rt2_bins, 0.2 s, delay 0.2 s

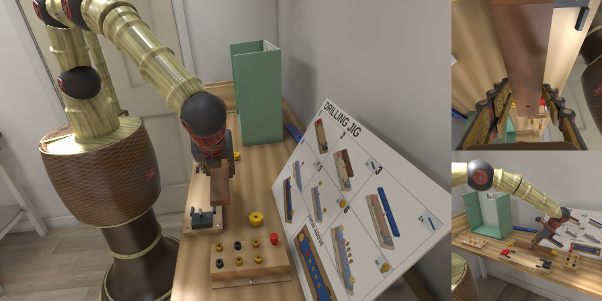R 551 -155 101, -18 56 -81, -95 -30 1, 49. Base. Camera 777 -727 488, -29 83 -47, 96 26 -12

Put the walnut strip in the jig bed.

0 111 130 118 124 126 127 178 128 128 128
